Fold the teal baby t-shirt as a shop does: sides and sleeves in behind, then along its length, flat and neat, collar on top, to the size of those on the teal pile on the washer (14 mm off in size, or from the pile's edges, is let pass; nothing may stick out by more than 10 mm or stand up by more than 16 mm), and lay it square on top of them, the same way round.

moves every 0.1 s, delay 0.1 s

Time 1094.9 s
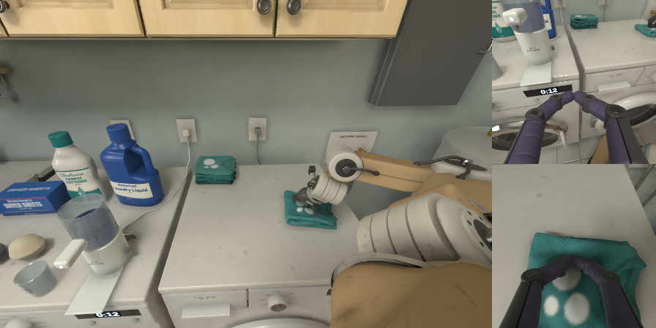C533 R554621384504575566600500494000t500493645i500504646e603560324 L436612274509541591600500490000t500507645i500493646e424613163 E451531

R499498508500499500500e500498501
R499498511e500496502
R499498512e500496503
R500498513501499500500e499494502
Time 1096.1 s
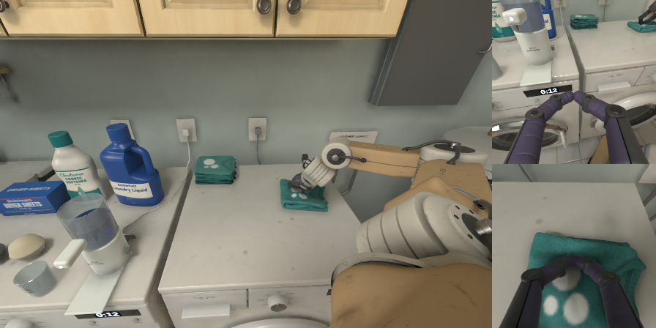C533 R554621403502575566600500498000t500493645i500504646e599554330 L436612274509541591600500490000t500507645i500493646e423613163 E451532

R499498520
R499498519500498501500
R499498519
R499498519501499500500 Li500504498
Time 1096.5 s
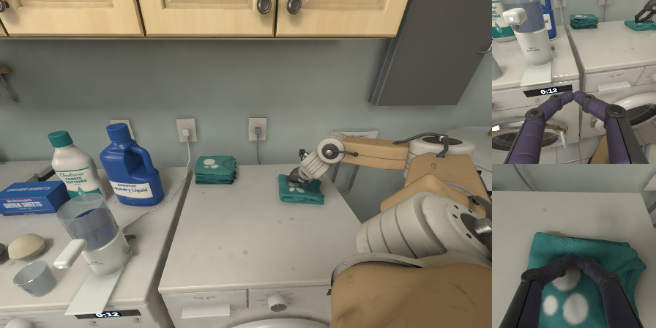C533 R553621412500575566600500500000t500493645i500504646e596552333 L436612274509541591600500490000t500507645i500493646e423613162 E451532

R499498519
R499498519500499500500
R499498518500499500500
R499498518501499500500
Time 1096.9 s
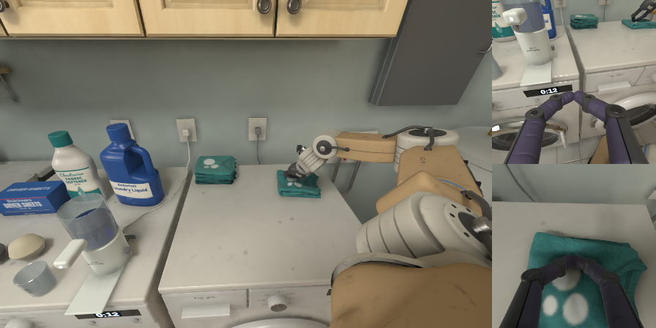C533 R553621420499575566600500501000t500493645i500504646e592550337 L436612274509541591600500490000t500507645i500494646e424613162 E451532

R499498517501499500500
R500498515
R500498515500499500500
R499498513
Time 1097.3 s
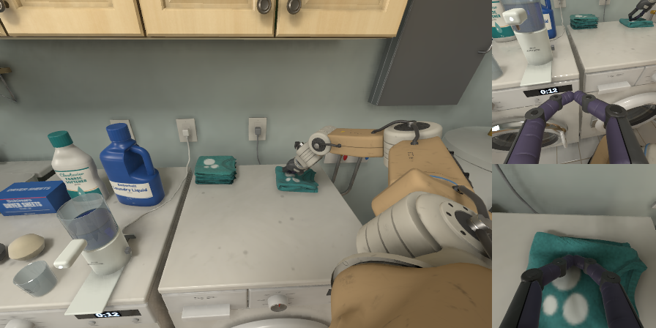C533 R553621428498575566600500503000t500493645i500504646e586547341 L436612274509541591600500490000t500507645i500494646e424613162 E451532

R499498512501499500500
R499498510501499500500
R500498509 Li500503499
R500498507
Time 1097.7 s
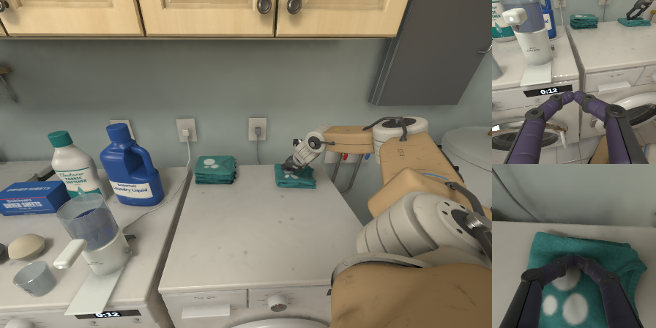C533 R552621432498575566600500504000t500493645i500504646e583547343 L436612274509541591600500490000t500507645i500494646e424613162 E451532

R500498506
R500498504
R500498502500499500500
hold
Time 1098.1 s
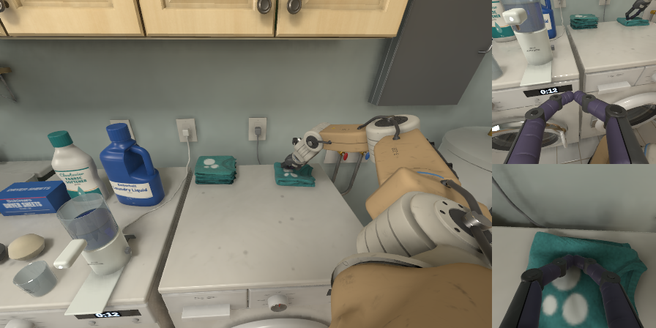C533 R552621435498575566600500504000t500493645i500504646e580546344 L436612274509541591600500490000t500507645i500493646e424613162 E451532

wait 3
R500498498
R499498497
hold
hold
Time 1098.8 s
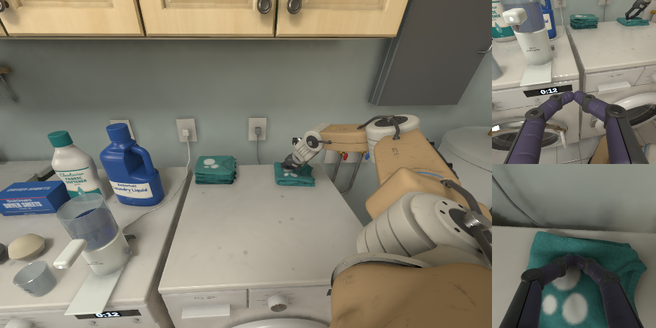C533 R552621435497575566600500505000t500493645i500504646e580546344 L436612274509541591600500490000t500507645i500493646e424613162 E451532

hold
B503503500
B512510500
B524519500
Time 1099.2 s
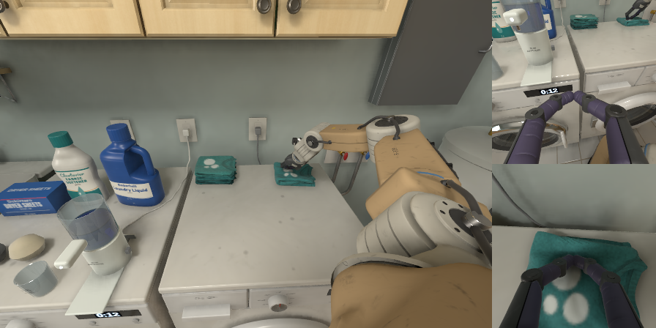C533 R552622435497575566600500505000t500493645i500504646e580546344 L436612274509541591600500490000t500507645i500493646e423613162 E451532

R496497499 B532525500
B535528500
B530525501
B522518501
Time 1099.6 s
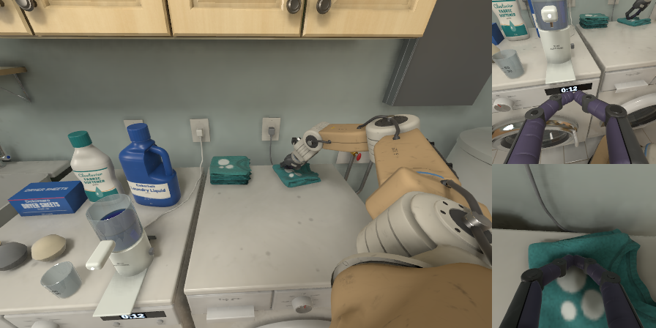C533 R552621435497575566600500505000t500493645i500504646e583546344 L436612274509541591600500490000t500507645i500493646e426612162 E451532

B510508500
hold
hold
hold
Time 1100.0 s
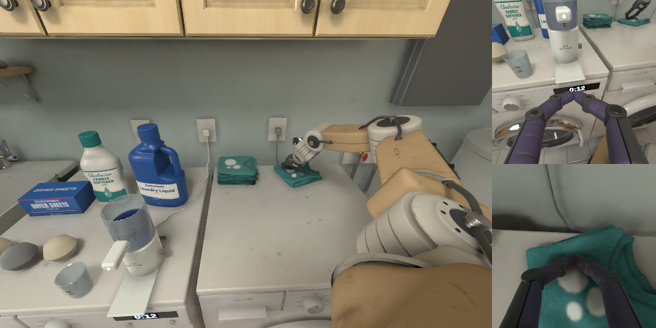C533 R552621435497575566600500505000t500493645i500504646e580546344 L437612274509541591599500490000t500507645i500493646e423613162 E451532

Lt500497499i500504498
hold
hold
Li500504499
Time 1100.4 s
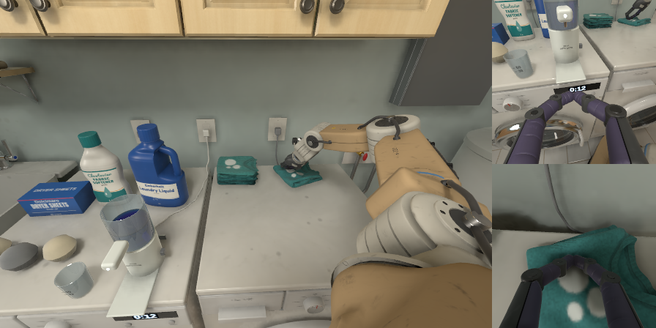C533 R552621435497575566600500505000t500493645i500504646e580546344 L436612274509541591600500490000t500507645i500493646e424613162 E451532

R501498498 Lt500498499
R502498498
R504498498500501500500
R506498498500502500500
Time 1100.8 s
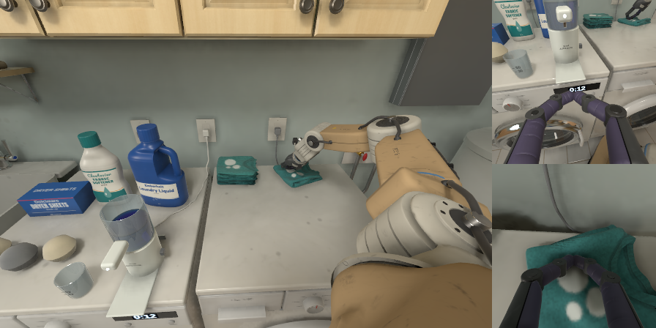C533 R553621435497575566600500504000t500493645i500504646e581546344 L436612274509541591600500490000t500507645i500493647e424613162 E451532

R508498498500502500500
R509498498500502500500
R510498498500503500500
R511498497500503500500
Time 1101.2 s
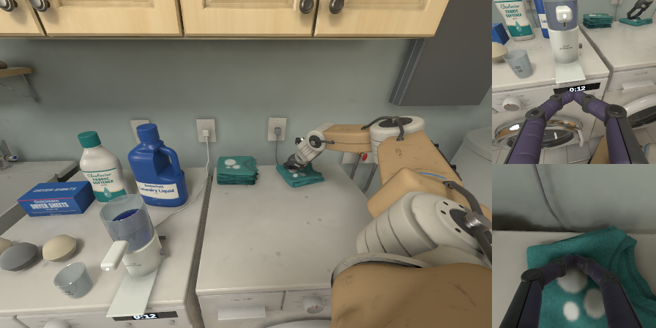C533 R556621435499575566600500502000t500493645i500504646e582546343 L436612274509541591600500490000t500507645i500493647e424613162 E451532

R512498497500503500500
R513498497500503500500
R512498498501503500500
R512498498501503500500
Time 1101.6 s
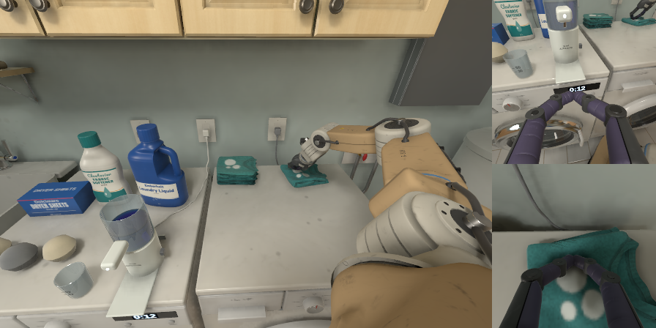C533 R561621434502575566600500497000t500493645i500504646e585547342 L436612274509541591600500490000t500507645i500493647e424613162 E451532

R512498498500503500500
R511498498500503500500
R510498497500503500500
R510498497 Li500503498
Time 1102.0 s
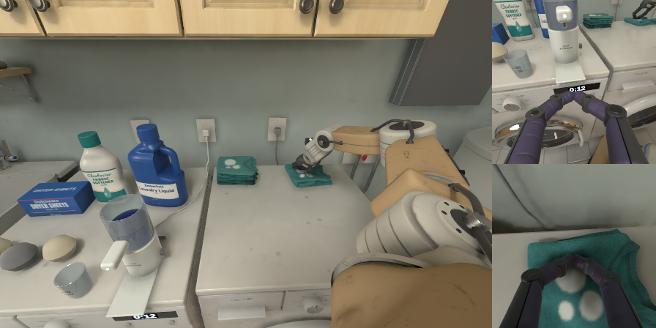C533 R566621434505575566600500493000t500493645i500504646e586548341 L436612274509541591600500490000t500507645i500493647e424613162 E451532

R508498498500502500500
R507498498
R505498498500501499500
R504498498500501499500
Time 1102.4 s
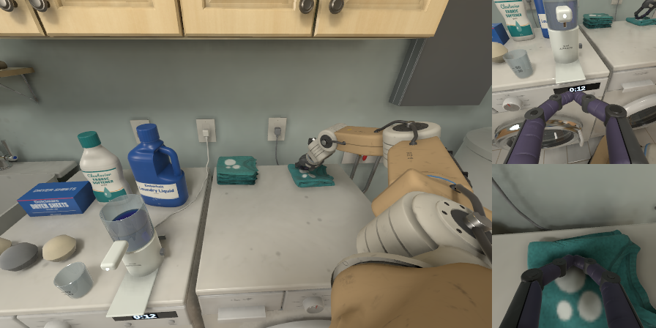C533 R569621433506575566600500490000t500493645i500504646e587548340 L436612274509541591600500490000t500507645i500493646e424613162 E451532

hold
hold
hold
R500492498
R500486498
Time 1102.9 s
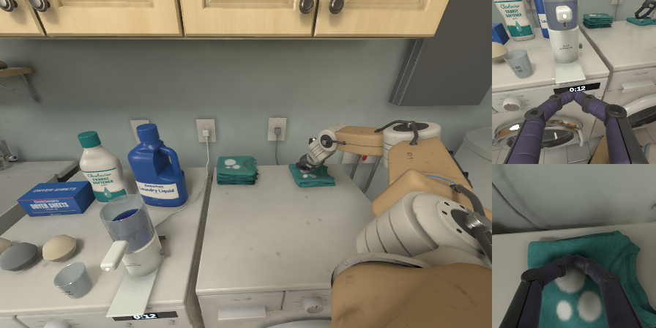C533 R569621433507575566599499490000t500493645i500504646e587548340 L436612274509541591600500490000t500507645i500493646e424613162 E451532

R499484498t500512494i500482489
R498485498t500501499i500498497
R498489497t500493501i500509501
R498492497
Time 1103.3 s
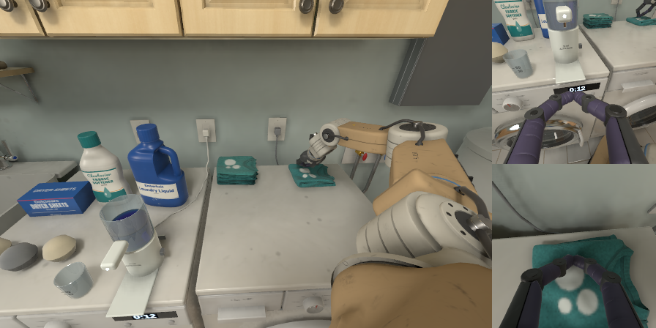C533 R569616433507575566599499490000t500493645i500504646e588548339 L436612274509541591600500490000t500507645i500493646e423613162 E451532

R497495496500498499500t500493501i500509501
R495497495500496497500t500495500i500507500
R493498494501496496500
R491498492501496496500t500498500i500503500
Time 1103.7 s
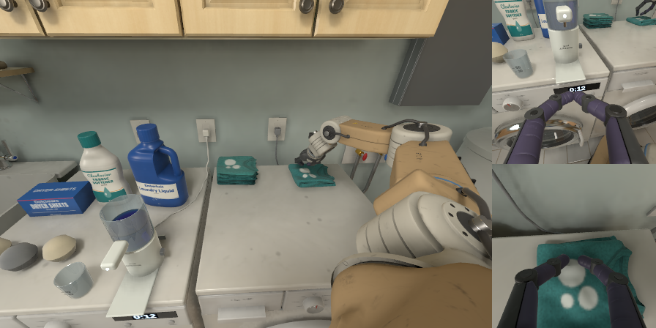C533 R567615432507575566600497493014t500484646i500515646e589548339 L436612274509541591600500490000t500507645i500493646e423613162 E451532

R489499491500495497500
R487499490500495497500t500498500i500502500
R485500489500495496500
R482500487500495496500t500498500i500502500
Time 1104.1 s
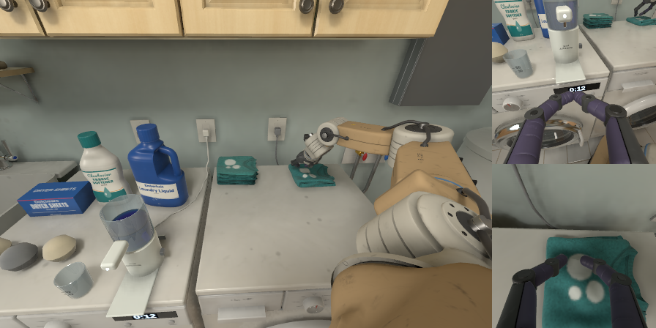C533 R563615429506574567600492499018t500482646i500517646e590548338 L436612274509541591600500490000t500507645i500493646e423613162 E451532

R480501486500495496500
R481501487500496497500
R489500491
hold
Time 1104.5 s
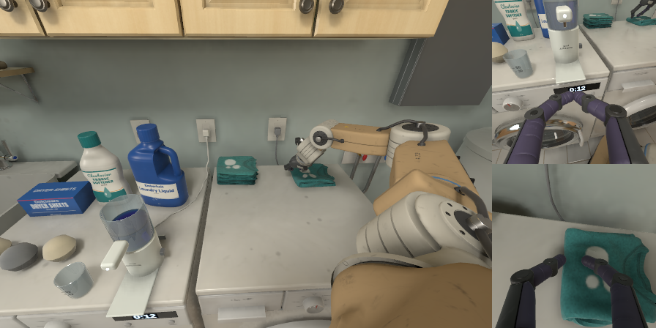C533 R555616424506574567599487506022t500480646i500519646e589548339 L436612274509541591600500490000t500507645i500493646e424613162 E451532

hold
hold
R498501499500499499500
R495504500
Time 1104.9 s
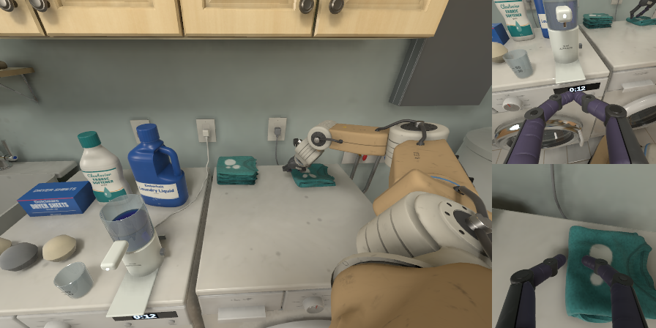C533 R554616423506574567599486506022t500480646i500519646e588548339 L436612274509541591600500490000t500507645i500493646e424613162 E451532

R495505500
R498505499
R500505498
R500504498500500500500
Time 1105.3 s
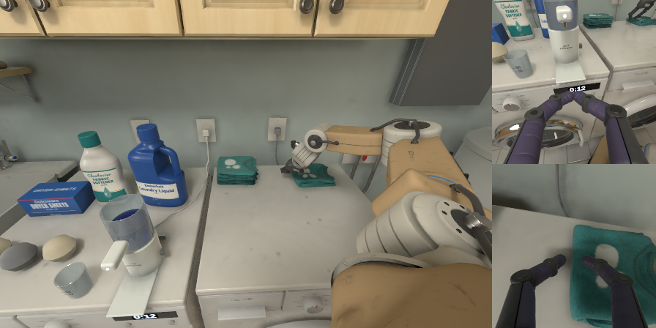C533 R553619424506574567599485507022t500480646i500519646e587547341 L436612274509541591600500490000t500507645i500493646e424613162 E451532

R500503499
R500503499
R500503498
R500502498
